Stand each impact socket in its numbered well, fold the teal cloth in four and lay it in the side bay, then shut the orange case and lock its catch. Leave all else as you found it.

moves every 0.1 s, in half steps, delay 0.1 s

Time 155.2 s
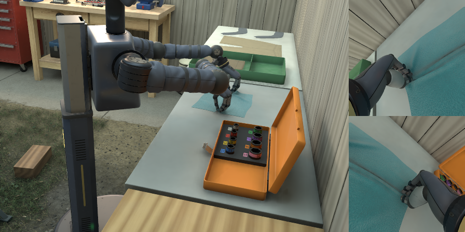C526 R566674645500600500595500470004t515527624i521545624m504547625r487547622l473549609e548615573 L585673702501600500405501531000t517463624i523451625m505452625r488453622l472451609e484626706

Lt503468485m500508496
R503508499i498485492 L501514503i497519491
R503496499t504530488 L501502503
R501484498 L501488506
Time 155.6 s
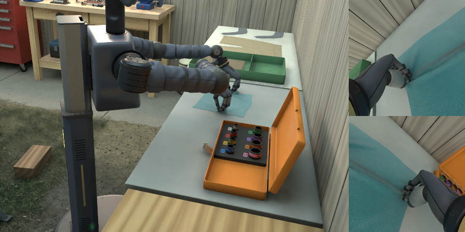C526 R566673645500600500595500470000t515532623i521547624m507547625r487547622l473549609e548615573 L585673702501600499405501531000t516462624i522450626m505452625r488453622l472451609e484626706

R501470498 L501474506
R499462497 L501462503
R498464496 L499462502
R498474496 L499470502
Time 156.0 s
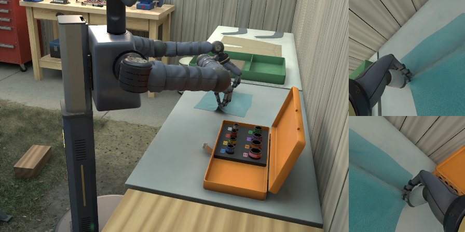C526 R567668645500600500595500469000t515533624i521547625m507547626r487547622l473549609e549612572 L585668702500600500405500531000t515461624i521450626m505453625r488453622l472451609e484623707

R501486498 L501484503
hold
R498500499
R498500499
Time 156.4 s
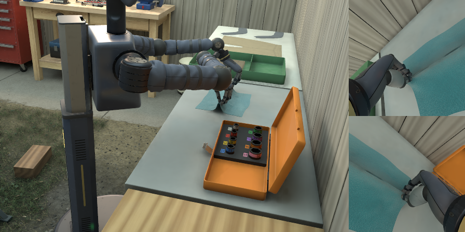C526 R567664644500600500595500470000t515533624i521547625m507547626r487547622l473549609e549610572 L585664703500600500405500531000t515461624i521450626m505452625r488453622l472451609e484622707

R498496499 L500496500
R502478501 L498478499
R502454504 L499454497e499474509
R502434504e503454502 L502432497
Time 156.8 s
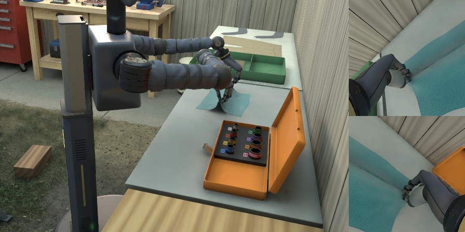C526 R567661645500600499595499469000t515533624i521547625m507547626r487547622l473549609e550609572 L585661702500600500405500531000t515461624i521450626m505453625r488453622l472451609e484621708

R507422500e506432499 L504420498
R525428495499494497500e506436487 L511428498499494497500
R547442491498486496500 L517442499499484494500
R573458489497476493500 L524458500498476492500
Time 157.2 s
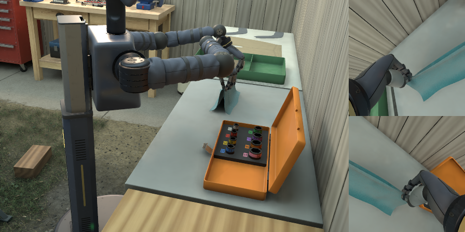C526 R569646645501600499596498471000t515533624i520547625m507547626r487547622l473549609e551597572 L586646702501600500404501529000t515460624i521451625m505452625r488453622l472451609e486613709

R593466487499468490500 L530466498498470489500
R602470489501466488500 L532470495499468487500
R603472487500466486500 L532472492499466487500
R596476490500466486500 L526476491501466488500
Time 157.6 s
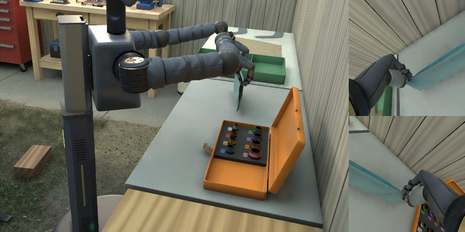C526 R591637642509600499599491496000t515533624i520548625m507547626r487547622l473549609e553592564 L594637702510599500401510504000t515460624i521451625m505452625r488453622l472451609e487611708

R582484492502468487500 L514484490501468488500t504471486
R537504491502478487500 L490504486502478487500
R489528488502488487500 L464526485502488487500
R455540489503494488500 L443538488502496489500
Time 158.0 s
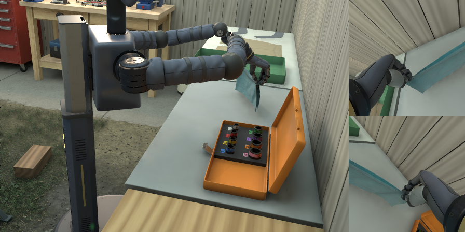C526 R604636640519598502597481515000t516533624i520548625m507547626r487547622l473549609e556593556 L595636699519598503403520485000t515459624i521451625m505452625r488453622l472451609e486611709

R437542489503498488500 L435542490502498489500
R431542488502500489500e504516483 L431542488501500491500e424522534
R430542487501500491500e502514489 L430540487501500491500
R427538487501500491500e502518497 L428540488501500491500
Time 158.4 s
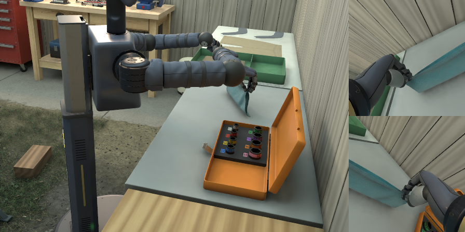C526 R593644638526596504595473516000t516533623i521548625m507547626r487547622l473549609e557597550 L582644697526596505405527484000t515459624i521451625m505452625r488453622l472451609e471618716

R427538487502500489500 L428540488502500489500
R428540488503500485500 L430540489503500485500
R431542488503500481500 L430542489503500481500
R433542489504500476500e493526529 L431542488504500476500
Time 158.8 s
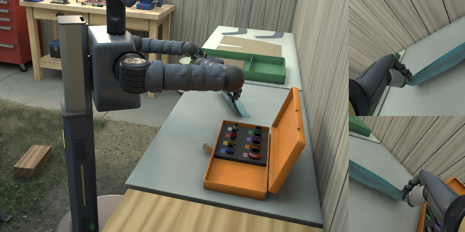C526 R577653635535593506592464516000t516533623i521548625m507547626r487547622l473549609e557602550 L567653694536593507408536484000t515459624i521451625m505452625r488453622l472451609e454622721

R433542489504500476500 L434542487504502476500
R439540490503500478500 L441540492504502479500
R448538492502502482500i498482491 L448538492505500482500
R453536490501502484500 L452536492504500483500
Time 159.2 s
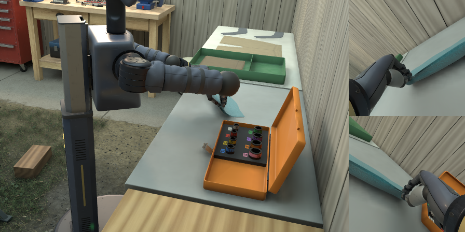C526 R562662632553584510583446514000t516534623i521548625m507547626r487547622l473549609e555610557 L552663691553584509417554486000t515459624i521451625m505452625r488453622l472451609e436626721

R456534490501500484500e484528535 L455534492503500485500
R456532494502498487500e483490554 L460530492502500487500
R462526496502500489500e475436587 L466524494503500488500
R482512495500502493500e477432574 L479516498
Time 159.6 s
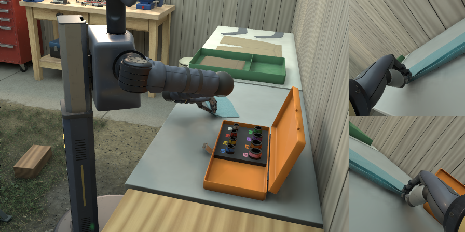C526 R552670631562578511577437513000t516534623i522548625m507547626r487547622l473549609e551614566 L542669689562578511423563487000t515459624i521451625m505452625r488453622l472451609e426628719

L494506501499500497500e499496502
hold
hold
hold
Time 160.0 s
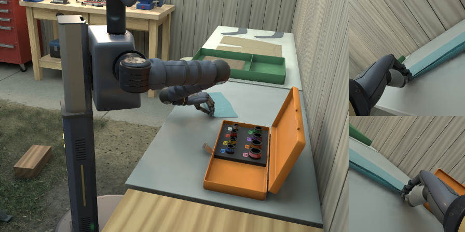C526 R551670630564576511575435513000t516534623i522548625m507547626r487547622l473549609e548605576 L541671689564576511425565487000t515459624i521451625m505452625r488453622l472451609e424628719

R499500502
R499500502 L499500502
R499500502
hold
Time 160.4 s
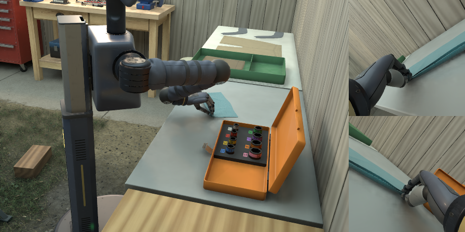C526 R551670630563577511575436513000t516534623i522548625m507547626r487547622l473549609e548605576 L541671690564576511425565487000t515459624i521451625m505452625r488453622l472451609e424628719

hold
R500500500t502527489 Lt504472486
Rt501521493i498489495m497496496r500504500l499503500 Lt503480491i499512495m500503497r500497500l500496500
Rt500509498i499503499m497505498r500507500l499509500 Lt501496498i500498499m500494499r500493500l499490501
Rt499499501i500512501m498511500r500511500l498513500 Lt500508501i500489501m500489500r500488500l499485501
R500500500t500497501i500513501m499512500l500510500 Lt501512502i500488501m500492500r500492500l500489500
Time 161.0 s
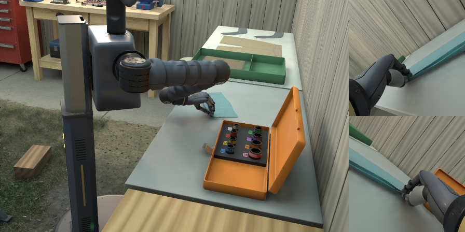C526 R551671631563577511575436513000t515535623i521550625m505550625r487550621l472552609e548605576 L541671690564576511425565487000t514455622i522451625m504450625r488450622l472448609e424628719

Rt500494501i500511500m499510500r500509500l500506500 Lt501511502i500490501m500492501r500492500l501495499
Rt500497501i500504500m500504500r500505500l501503500 Li499496500l501498499
Rt500499500i500500499m500501500l501502500 Li499499499
R496500499 L496500499
